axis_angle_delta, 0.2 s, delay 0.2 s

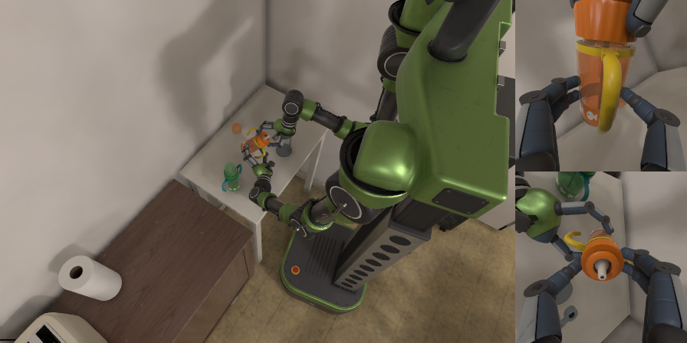R 455 -156 983, 65 13 -75, 75 -20 62, 51, tips 0 -33 145, 12 35 147, -12 34 146. L 507 -139 914, 68 -67 30, -46 -71 -53, 55, tips 0 36 145, 12 -37 146, -12 -36 147. Camera 158 570 2048, 21 -46 -86, -92 -39 -2

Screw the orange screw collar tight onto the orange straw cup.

right position: 0.1 0.1 0.0; rotation: 0.66 0.13 -0.74 58.9; gripper: 3.6; thumb: 0.0 2.3 -0.7; index: 0.0 -2.1 -0.4; middle: 0.0 -2.0 -0.4
left position: 0.0 0.0 0.0; rotation: 0.48 -0.85 0.20 0.2; gripper: 4.0; thumb: 0.0 -2.4 -0.6; index: 0.0 2.0 -0.4; middle: 0.0 2.1 -0.4
